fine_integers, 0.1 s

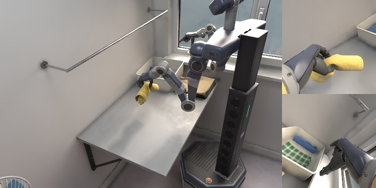R 521 -278 1061, 38 18 -91, 82 38 42, 70, tips 15 -12 123, 15 104 124, 6 43 74, -10 40 66, -22 39 60. L 403 324 995, 19 -9 -98, -95 -28 -16, 32, tips 15 -23 125, 20 -70 125, 4 -71 125, -12 -66 122, -28 -67 109. Base. Camera -543 1229 1808, 62 -55 -56, -70 -71 -7
52128,-27819,106142,15383,24110,5350,7038,1484,-1171,12314,1511,10391,12430,636,4343,7438,-982,4011,6622,-2157,3920,5978,40283,32408,99523,-24556,18664,-3255,3225,1480,-2335,12470,2042,-7011,12477,438,-7109,12520,-1239,-6588,12191,-2793,-6737,10919,0,0,0

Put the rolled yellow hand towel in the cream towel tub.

52127,-27841,106137,15381,24111,5354,7052,1492,-1204,12332,1508,10593,12415,635,4326,7380,-983,4012,6623,-2139,3920,5990,43338,29862,101265,-24478,18458,-3416,3146,1476,-2420,12457,2047,-7043,12460,435,-7166,12514,-1239,-6555,12182,-2783,-6723,10917,2,-8,-2
